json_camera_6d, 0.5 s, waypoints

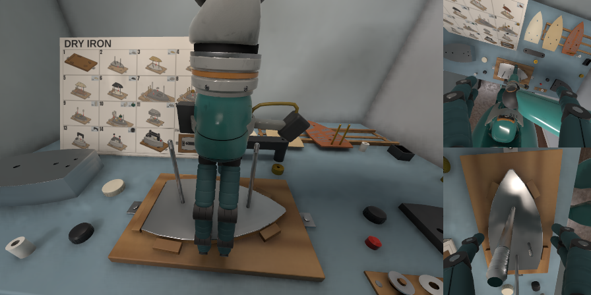R -3 70 217, -4 85 53, -8 53 -85, 112, tips 0 -65 147, 12 65 148, -12 65 148. L 3 -281 111, 0 85 53, 99 -7 12, 126, tips 0 75 145, 12 -74 147, -12 -74 147. Base. Head -8 32. Camera 226, 0 -85 -53
{"right": {"position": [-0.003, 0.070, 0.217], "rotation": [0.996, 0.072, -0.048, -0.079, 0.526, -0.847], "gripper": 0.112, "thumb": [0.000, -0.065, 0.147], "index": [0.012, 0.065, 0.148], "middle": [-0.012, 0.065, 0.148]}, "left": {"position": [0.003, -0.281, 0.111], "rotation": [-0.140, -0.526, 0.839, 0.990, -0.074, 0.119], "gripper": 0.126, "thumb": [0.000, 0.075, 0.145], "index": [0.012, -0.074, 0.147], "middle": [-0.012, -0.074, 0.147]}, "base": [0.000, 0.000, 0.000], "head": [-0.140, 0.557]}

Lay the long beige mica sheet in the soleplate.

{"right": {"position": [-0.002, 0.059, 0.213], "rotation": [0.995, 0.077, -0.056, -0.088, 0.525, -0.847], "gripper": 0.109, "thumb": [0.000, -0.060, 0.146], "index": [0.012, 0.060, 0.147], "middle": [-0.012, 0.060, 0.147]}, "left": {"position": [0.001, -0.282, 0.113], "rotation": [-0.141, -0.533, 0.835, 0.990, -0.075, 0.119], "gripper": 0.126, "thumb": [0.000, 0.075, 0.145], "index": [0.012, -0.074, 0.147], "middle": [-0.012, -0.074, 0.147]}, "base": [0.000, 0.000, 0.000], "head": [-0.141, 0.556]}
